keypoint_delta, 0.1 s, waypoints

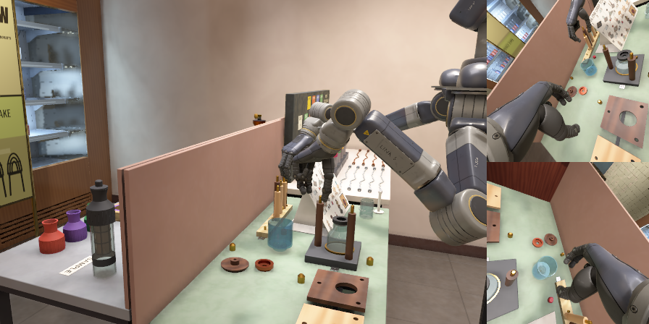R 181 308 1251, 0 100 0, -88 0 -47, 48, tips 15 15 124, 24 78 125, 7 78 125, -10 40 66, -21 39 60. L 176 260 882, 0 100 0, 48 0 -88, 51, tips 15 -14 125, 23 -80 126, 6 -80 125, -10 -40 66, -21 -39 60. Base. Camera 559, 0 21 98, 100 -1 0

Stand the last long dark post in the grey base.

R453509635499501503494499493t500500500i500500500m500500500r500500500l500500500 L500500500498501503502501495t500500500i500501500r500499500l500500500 B500501500
